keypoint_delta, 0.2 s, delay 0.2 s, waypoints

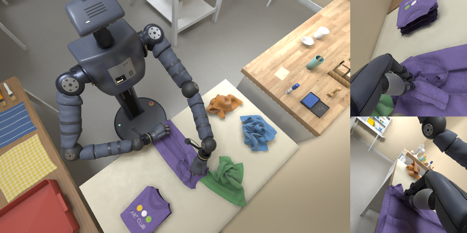R -45 1005 340, 44 83 34, 66 -56 50, 0, tips 13 50 122, 22 48 125, 2 52 127, -13 47 122, -28 50 110. L 121 988 95, 0 100 1, 40 -1 92, 0, tips 15 -40 125, 21 -51 126, 5 -50 125, -12 -47 122, -28 -49 109. Base. Camera 1839, 2 92 38, 100 -2 0

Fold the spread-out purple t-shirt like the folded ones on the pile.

R496505497504499501504498501t507530482i497482491m503487492l500500500 L496506499500500496500499496t505461479i498522489m500510494r500499500l500499500
